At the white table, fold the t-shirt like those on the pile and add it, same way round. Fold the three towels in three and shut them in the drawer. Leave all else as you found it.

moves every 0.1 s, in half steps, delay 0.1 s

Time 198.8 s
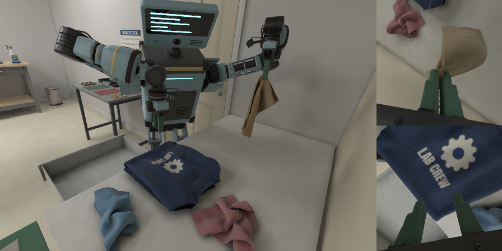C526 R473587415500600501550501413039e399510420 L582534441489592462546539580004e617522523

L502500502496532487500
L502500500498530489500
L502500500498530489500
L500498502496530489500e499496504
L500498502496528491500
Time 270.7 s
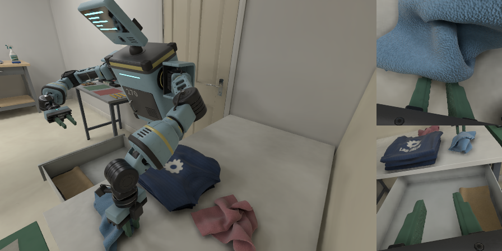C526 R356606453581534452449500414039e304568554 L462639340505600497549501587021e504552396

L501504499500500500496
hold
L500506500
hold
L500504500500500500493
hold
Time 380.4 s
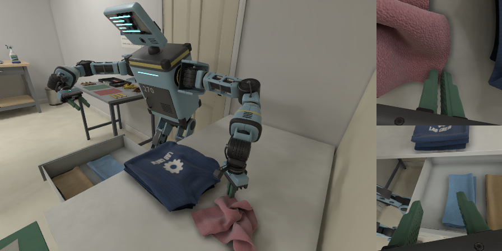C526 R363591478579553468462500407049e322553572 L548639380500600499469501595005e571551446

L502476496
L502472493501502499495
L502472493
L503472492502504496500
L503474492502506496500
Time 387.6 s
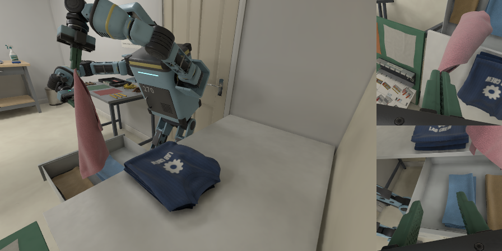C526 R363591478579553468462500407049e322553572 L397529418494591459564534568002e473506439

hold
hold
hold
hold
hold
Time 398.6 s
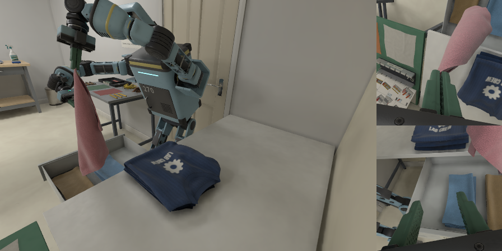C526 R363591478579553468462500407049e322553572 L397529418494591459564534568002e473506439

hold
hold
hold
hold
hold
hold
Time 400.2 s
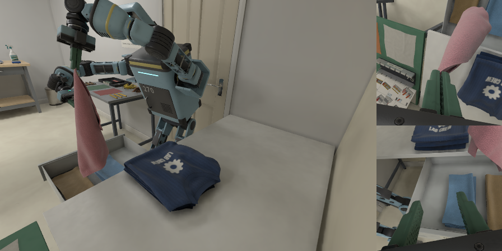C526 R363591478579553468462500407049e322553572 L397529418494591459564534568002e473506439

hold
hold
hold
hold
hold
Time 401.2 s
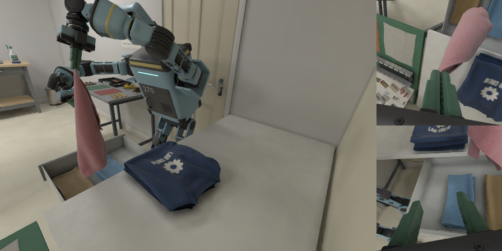C526 R363591477578553467461500408049e322553572 L397529418495591459560535572002e473506439

R502496490499504499500 L503500500504472513500
R503494489499504499500 L504500502504470513500
R503496489499506499500 L503500503504470513500
R503496489497506497500 L501500501504470513500
R502496490499506496500 L501500501502468514500
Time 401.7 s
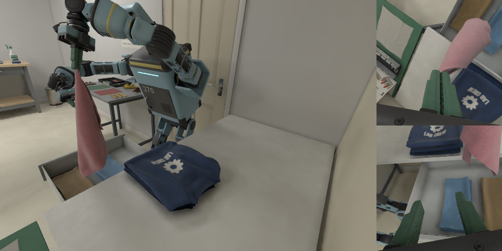C526 R364590474578551463458500409046e322553571 L398530419494592461536538585002e474505439

R500496489500506497500 L503500503502468514500
R502494487499506499500 L503500503502468514500
R503494489499504499500 L501500501504468513500
R503496489499504499500 L501500501504470513500
R502496487499506499500 L501502501504470513500
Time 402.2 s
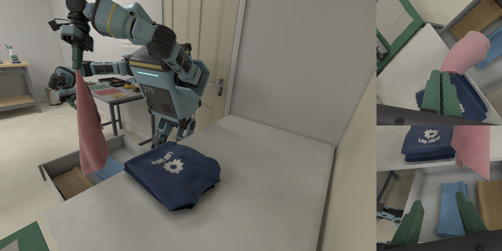C526 R364588471577549459453500412046e322554571 L399530419494592462504538593002e475505439

R503496489497506497500 L503502503502468514500
R503494489497506497500 L503500503501468513500
R503494489499504499500 L501498501503468511500
R503494489499504499500 L501500501504468513500
R503496489499506499500 L503502500504470513500
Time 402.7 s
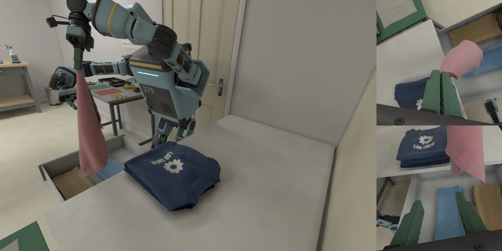C526 R365587468576547455449499414046e322554570 L399530420494593463472534590002e475505439

R503496489499506499500 L504502502504470513500
R503496489497504497500 L503500503504468513500
R503496489497504497500 L501500501504468513500
R502496490500506497500 L501500501505468511500e503494503
R503494489499506499500 L503500503505468511500
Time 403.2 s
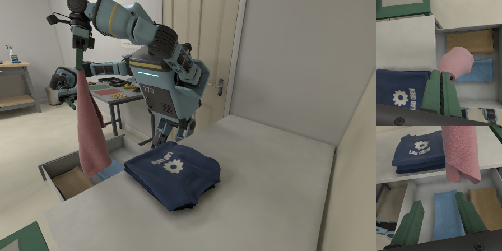C526 R366586465574545450445499416046e322554569 L400530420493593465443525578002e476505438

R503494489499504499500 L503500503503468511500
R503496489499506499500 L501500501503470511500
R500496489497506497500 L501500501503470511500
R502496490497506497500 L501500501504468513500
R503494489 L501502501504468513500
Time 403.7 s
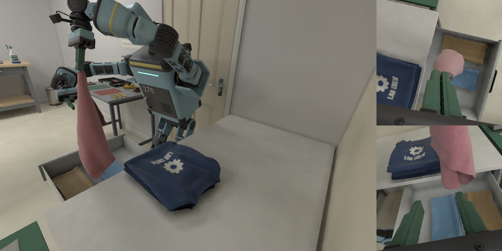C526 R367584462573543446441499419046e322555569 L400530421493594466421515559002e477504438

R503496489499504499500 L501500501505468511500
R502496487499506499500 L504500502504468510500
R503496489500506497500 L503500503503468511500
R503494489499506496500 L503502503503468511500
R503494489 L501502501505468511500
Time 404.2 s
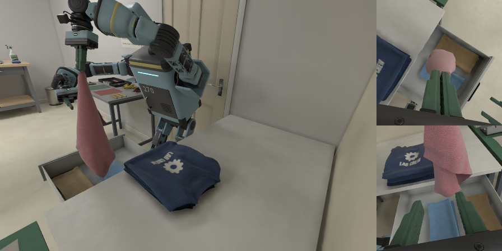C526 R367583459571541442437499422046e322555568 L401530421492594468406503533002e478504438

R503496489499504499500 L501500501505468511500
R503496489499506499500 L503500500504468510500
R503496489499506499500 L504500502504468510500
R503494489497506497500 L503500503504468510500
R503494489497506497500 L501500501504468510500
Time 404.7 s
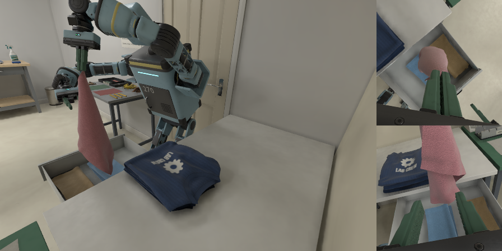C526 R368582456569538438433499426046e322555566 L401531422492595470400493503002e479504438

R502496490 L501502501504468510500
R502496490499504499500 L501500501504468510500
R503496489499506499500 L504500502504468510500
R503496489499506499500 L503500503504470510500
R502496490499504499500 L501500501504472510500
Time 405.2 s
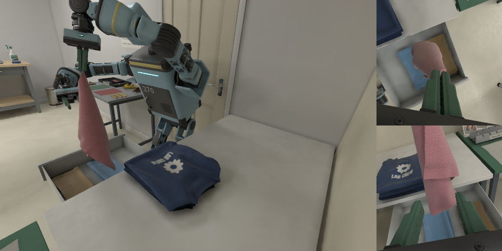C526 R369581453566536434430499429046e322555565 L402531422492595471405484472002e479503437

R502496493499504499500 L500500500503478509500
R500498494 L500500500501484504500
R500498497 L501500501501490501500
hold
hold
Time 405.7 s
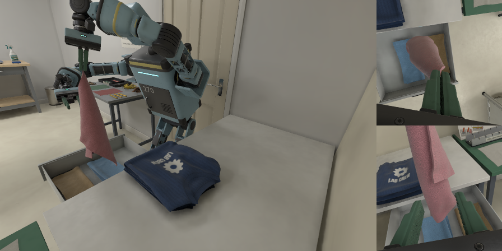C526 R369580451565535432428500431046e322555564 L402531422492596472413479455002e480503437

hold
hold
hold
hold
hold
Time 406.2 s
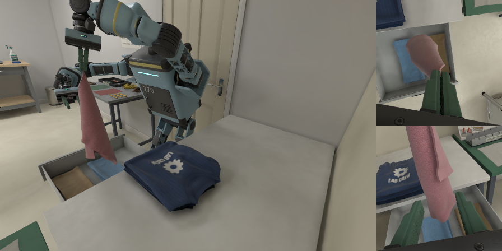C526 R369580451565535432428499431046e322555565 L402531422492596472413479455002e480503437

hold
hold
hold
hold
hold
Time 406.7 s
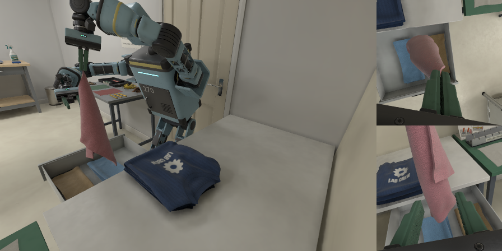C526 R369580451565535432428499431046e322555565 L402531422492596472413479455002e480503437

hold
hold
hold
hold
hold
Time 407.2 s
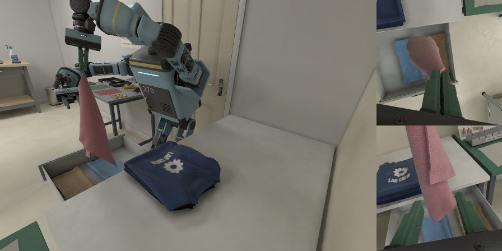C526 R369580451565535432428499431046e322555565 L402531422492596472413479455002e480503437

hold
hold
hold
hold
hold
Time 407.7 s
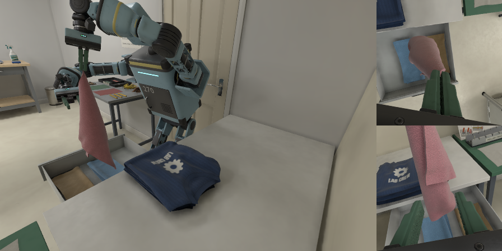C526 R369580451565535432428499431046e322555565 L402531422492596472413479455002e480503437

R502500496501502499497 L499500499500496503500
R503502494501504499495 L497500497500490503500
R505502490500506500500e500488494 L497500494501486504500
R505502490501506501497 L497500494501482504500
R506502489501508501500 L497500494501480507500
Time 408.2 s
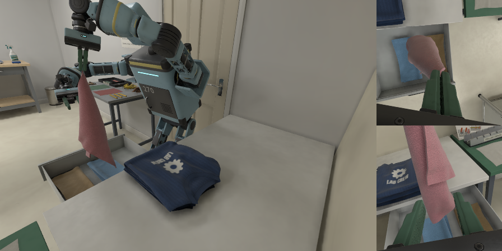C526 R370580450563535431426500433041e322554564 L402531422492596472416478450002e480503437

R507504487501508501500 L496500493501478507500
R506502486501508501500 L496500493501478507500
R506502486501508501500 L496500493501478507500
R506504486503510500500 L496500493501478507500
R506504486503510500500 L496500493503478506500
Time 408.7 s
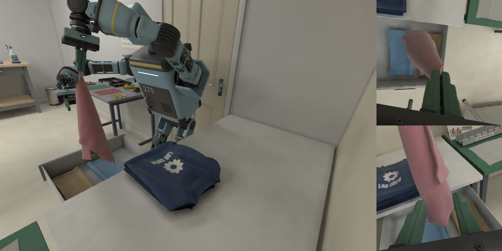C526 R371581446558537427421500438038e322550561 L401531420491595472430474434002e479503438

R508502485501508501500 L496500493503478506500
R508502485503508503500 L496500493501478507500
R506502486503508503500 L496500493501478507500e497494506
R505502487501508501500 L496498493501480507500
R507504487501508501500 L497498494501480507500
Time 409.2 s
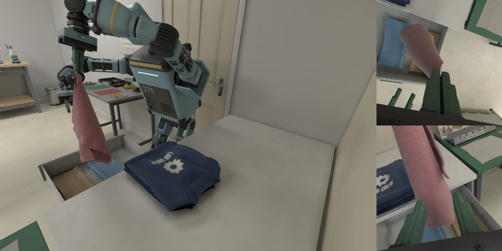C526 R373582442551539423417500445038e323543557 L400531418491596472446472420002e478503439

R506502489501508501500 L497500494501480504500
R505500490501506501500 L497500494501484504500
R502502493500504500500 L497500497501490504500
R502502496500504500500 L499498499500494503500
hold
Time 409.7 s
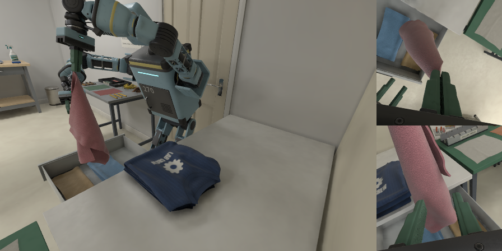C526 R374582440546540421413500450038e325537553 L399531416491596472461471413002e477503439

R500498500
L500500500
hold
hold
hold
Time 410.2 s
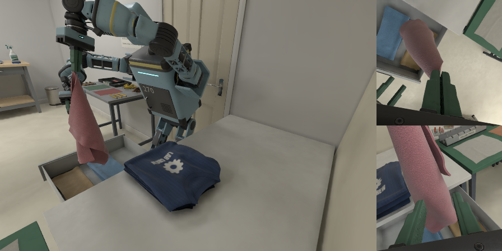C526 R374582440545540420413500451038e325536552 L399531416491595472462470413002e477503439

hold
hold
hold
hold
hold
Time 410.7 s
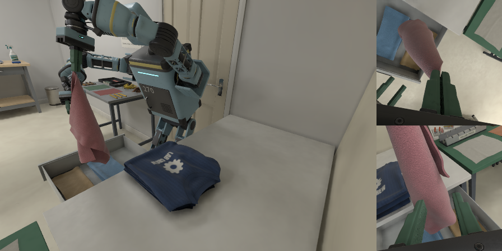C526 R374582440545540420413500451038e325536552 L399531416491595472462470413002e477503439

hold
hold
hold
hold
hold
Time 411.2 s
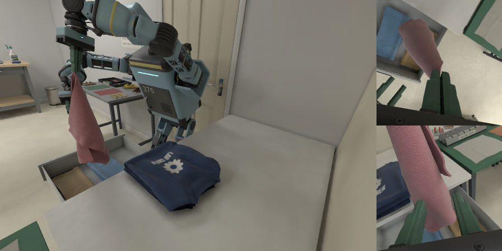C526 R374582440545540420413500451038e325536552 L399531416491595472462470413002e477503439

hold
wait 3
R499500493500496500497
R498500483500492500500
R494502473501488499500
R491502464500486500500
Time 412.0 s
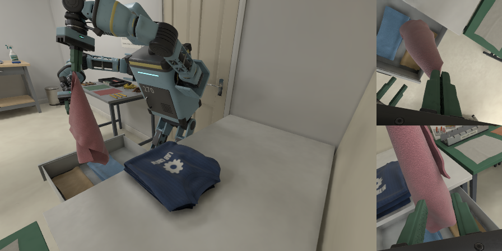C526 R374582438547540422414500448035e325539552 L399531416491595472462470413002e477503439

R491506462500484500500
R494506462499482499497
R494506462499480499500
R495508463499480499500
R501512463499478499500
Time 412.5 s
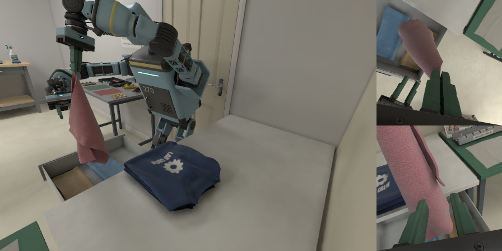C526 R372583428559540430424501435032e328554542 L399531416491595471462470413002e477503439

R508514465500478500497
R519514468500480500500
R528514474499482499500
R526514481499486499500
R517510486500492500500 L500500500
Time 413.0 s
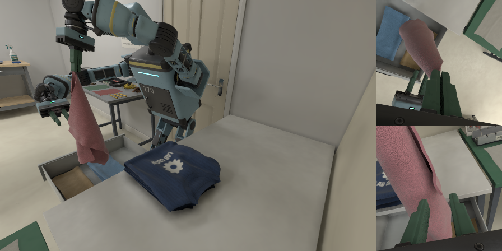C526 R376587419573539443438501422029e337561527 L399531416491595472462470413002e477503439

hold
R503500500
R500500500499500501500
R500500500
hold
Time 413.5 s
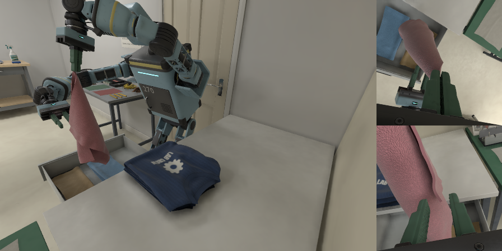C526 R378588417574539446441500419029e339562524 L399531416491595472462470413002e477503439

hold
hold
hold
hold
hold
R509504492500500500497
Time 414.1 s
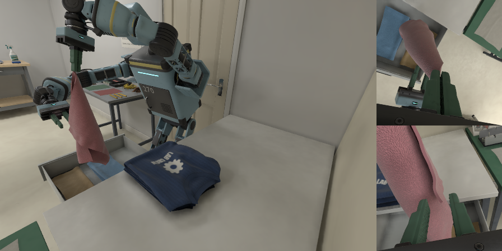C526 R378588417574539446441500419029e339562524 L399531416491595472462470413002e477503439

R519510485500500500496
R526514484
R526514484
R522512485
R519510488
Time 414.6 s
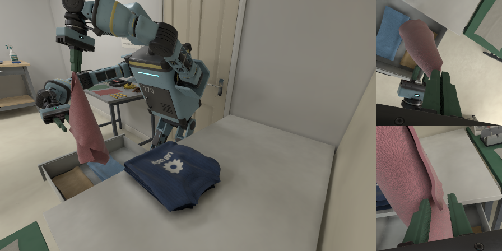C526 R383591414575539446441500419025e342563521 L399531416491595472462470413002e477503439

hold
R503502497
hold
hold
hold
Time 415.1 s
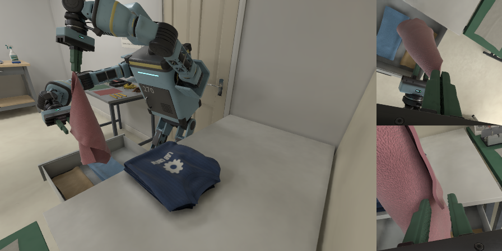C526 R385592412574539446441500419025e344564519 L399531416491595472462470413002e477503439

hold
hold
hold
hold
hold
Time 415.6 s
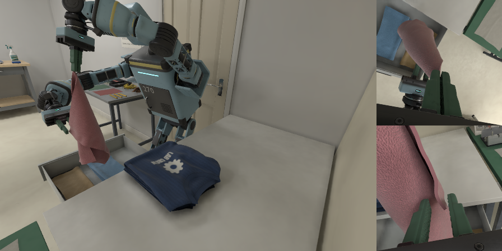C526 R385592412574539446441500419025e344564519 L399531416491595472462470413002e477503439

hold
hold
hold
hold
hold
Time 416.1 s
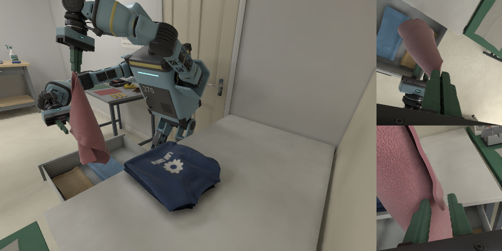C526 R385592412574539446441500419025e344564519 L399531416491595472462470413002e477503439

hold
hold
hold
hold
hold
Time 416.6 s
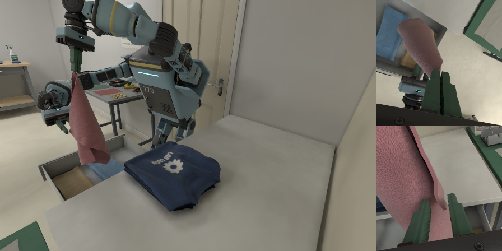C526 R385592412574539446441500419025e344564519 L399531416491595472462470413002e477503439

hold
hold
hold
hold
hold
hold
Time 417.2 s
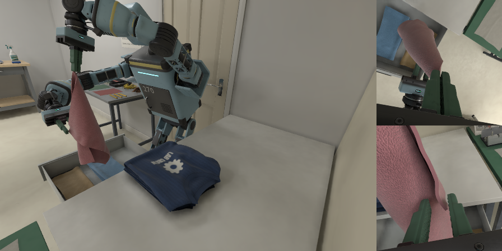C526 R385592412574539446441500419025e344564519 L399531416491595472462470413002e477503439

hold
R499500496500500500493
R499500493500500500489
R503502492
R503504492500500500495
R503504494
R503502497
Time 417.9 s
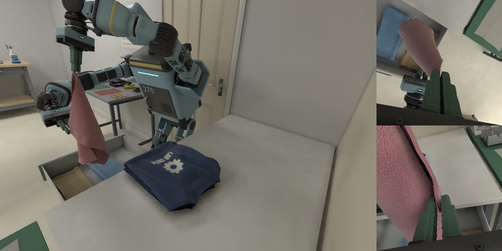C526 R385593411575539446441500419008e345564517 L399531416491595472462470413002e477503439

hold
hold
R500500500500500500495
hold
hold
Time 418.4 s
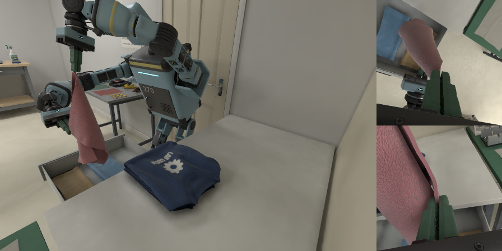C526 R386593410575539446441500419003e346564517 L399531416491595472462470413002e477503439

hold
hold
hold
hold
hold
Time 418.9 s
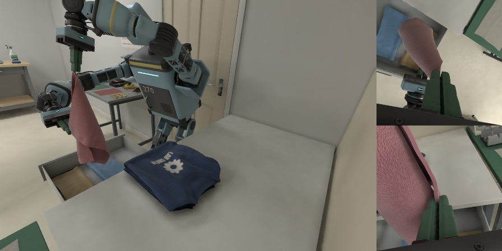C526 R386593410575539446441500419003e346564517 L399531416491595472462470413002e477503439

hold
hold
hold
hold
hold
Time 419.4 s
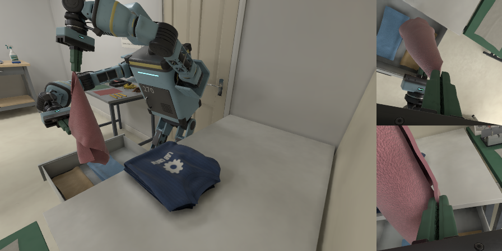C526 R386593410575539446441500419003e346564517 L399531416491595472462470413002e477503439

hold
hold
hold
hold
hold
hold
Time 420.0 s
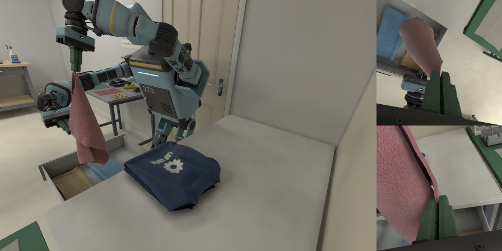C526 R386593410575539446441500419003e346564517 L399531416491595472462470413002e477503439

hold
hold
hold
hold
hold
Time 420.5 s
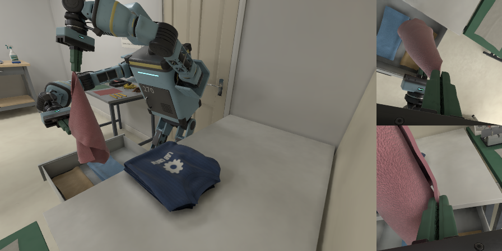C526 R386593410575539446441500419003e346564517 L399531416491595472462470413002e477503439

hold
R498498504501500501500 L501500499500506497500
R496494507504500504500 L504500499500516494500
R493490513505502506500 L507502499500524494500
R491490517505502509500 L510502496500528492500
R488490519507500510500 L511504495500532492500
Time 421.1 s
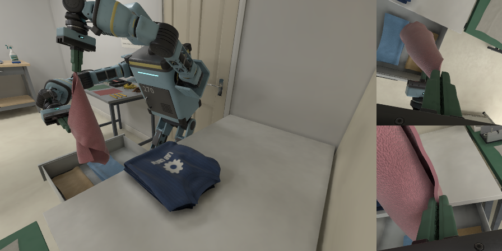C526 R385591412573543446440500420003e344562518 L400531416491596473449472419002e477503439

R488486519507500510500 L510504496500534489500
R488488519507500510500 L510504496500536489500
R488486519508500512500e487462512 L510504496502536490500
R488488519508502512500e487460512 L510504496500536492500
R490488518507502510500 L510504496500536492500
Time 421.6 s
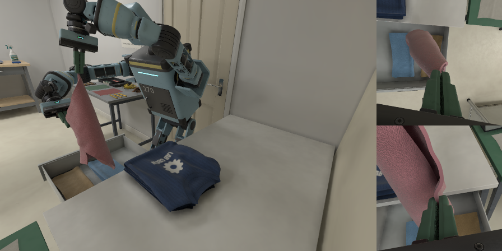C526 R381588417568553449440500420003e340554522 L403532415492597476423478439002e479505437

R490488518507500510500 L510504496499536490500
R488486519508500509500 L510504496499536490500
R491486520507502510500 L509504497500536492500
R491488520508502512500 L509506497500536492500
R490488518508500512500 L510506499500536492500
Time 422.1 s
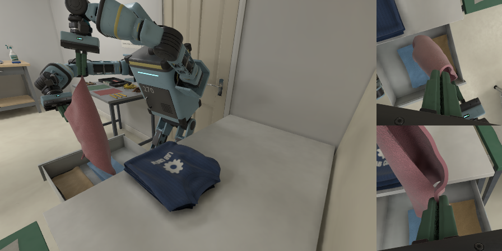C526 R378585423561563452439499421003e337546525 L405533414492597478406485469002e482506435

R490486518507500510500 L509506497500536492500
R491486517507502510500 L509506497500536492500
R491488517507502510500 L509506497500536492500
R491488520507500510500 L509506497502536493500
R491486520507500510500 L509508497502536493500
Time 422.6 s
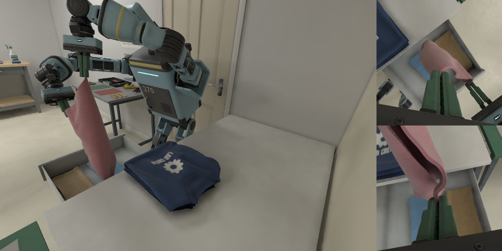C526 R376581427554571456438499421003e336538528 L408535413492598480400493503002e484508433

R491488517508502512500 L509510497502536493500
R494488517508502512500 L507510499499538493500
R494486517507500510500 L506510497499538493500
R491488517508500509500 L506508497500536494500
R491488517508502509500 L506510497502536493500
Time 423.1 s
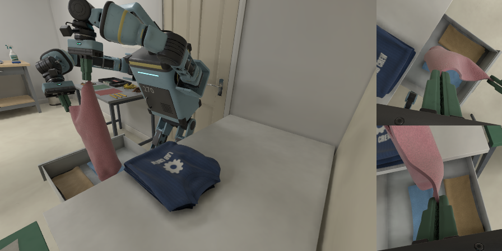C526 R373578432547579461438498422003e336531530 L410538412493598483407499537002e486510431

R494486517507502510500 L507512499502536493500
R494486517508500512500 L507512499500536494500
R494488517508500512500 L507512499500536494500
R494486517507502510500 L504512499500538494500
R494486517507502510500 L504514499500538494500
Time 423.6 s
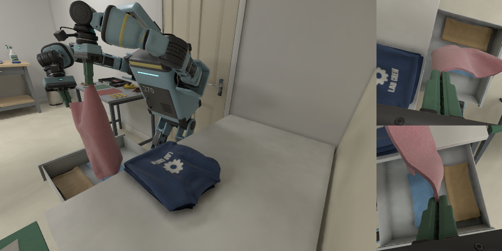C526 R372574437538586466437497422003e337525531 L412541412493599486425504566002e487513429

R494488517507502510500 L506514500500536494500e507504496
R495488515507502510500e510472502 L506514500502536496500
R495486515507500510500 L503514500502536496500
R495486515508500512500 L503516500502536496500
R495488515508502512500 L503516500500538494500
